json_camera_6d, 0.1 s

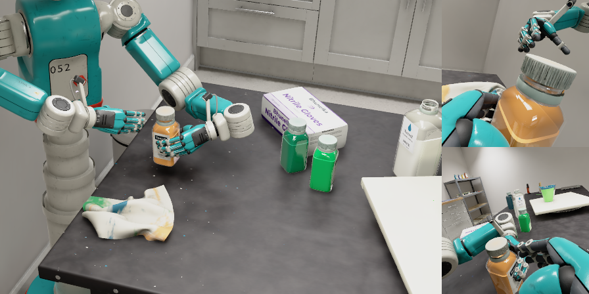R -198 -69 1387, 24 -11 96, 96 18 -22, 63, tips 10 -8 81, 14 69 82, 3 70 83, -8 70 80, -19 69 68. L -119 -21 1471, -89 4 45, 38 -50 78, 44, tips 9 -5 82, 13 -59 83, 2 -59 83, -8 -59 80, -19 -58 72. Camera 888, 3 -84 -54
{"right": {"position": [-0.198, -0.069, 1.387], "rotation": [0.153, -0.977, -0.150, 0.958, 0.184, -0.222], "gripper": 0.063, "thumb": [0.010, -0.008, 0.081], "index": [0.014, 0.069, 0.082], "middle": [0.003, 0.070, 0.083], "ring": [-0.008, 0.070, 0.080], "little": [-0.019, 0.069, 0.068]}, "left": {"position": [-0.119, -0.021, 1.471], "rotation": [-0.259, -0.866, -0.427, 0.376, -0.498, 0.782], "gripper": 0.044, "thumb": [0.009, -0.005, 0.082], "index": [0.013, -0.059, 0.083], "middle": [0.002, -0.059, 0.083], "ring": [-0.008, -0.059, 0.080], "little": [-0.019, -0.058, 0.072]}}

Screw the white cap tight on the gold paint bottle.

{"right": {"position": [-0.183, -0.069, 1.396], "rotation": [0.067, -0.988, -0.139, 0.996, 0.074, -0.048], "gripper": 0.063, "thumb": [0.010, -0.008, 0.081], "index": [0.014, 0.069, 0.082], "middle": [0.003, 0.070, 0.083], "ring": [-0.008, 0.070, 0.080], "little": [-0.019, 0.069, 0.068]}, "left": {"position": [-0.146, -0.024, 1.487], "rotation": [-0.223, -0.905, -0.363, 0.589, -0.422, 0.690], "gripper": 0.029, "thumb": [0.013, -0.046, 0.066], "index": [0.013, -0.035, 0.079], "middle": [0.002, -0.045, 0.080], "ring": [-0.007, -0.051, 0.079], "little": [-0.018, -0.054, 0.073]}}
